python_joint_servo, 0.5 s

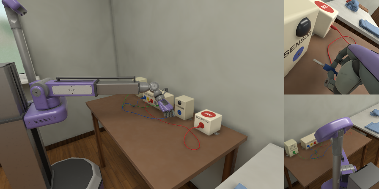R joints 24 87 254 -30 -63 72, 779 -407 34, 18 3 -98, 9 -100 -1, 0, tips 18 37 105, 19 58 104, 7 32 70, -8 28 64, -17 31 56. Torso joints 543. Base. Camera 247 -1191 549, 37 86 -34, 91 -41 -5
arm.servo_j([0.425, 1.527, 0.254, -0.524, -1.101, 1.260])
arm.gripper.move(0.000)
arm.move_thumb(0.018, 0.037, 0.105)
arm.move_index(0.019, 0.058, 0.104)
arm.move_middle(0.007, 0.032, 0.070)
arm.move_ring(-0.008, 0.028, 0.064)
arm.move_little(-0.017, 0.031, 0.056)
torso.move(0.543)
base.move(0.000, 0.000, 0.000)

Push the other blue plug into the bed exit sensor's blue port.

arm.servo_j([0.401, 1.529, 0.275, -0.546, -1.124, 1.266])
arm.move_thumb(0.020, 0.053, 0.091)
arm.move_index(0.022, 0.042, 0.094)
arm.move_ring(-0.008, 0.029, 0.062)
arm.move_little(-0.016, 0.030, 0.058)
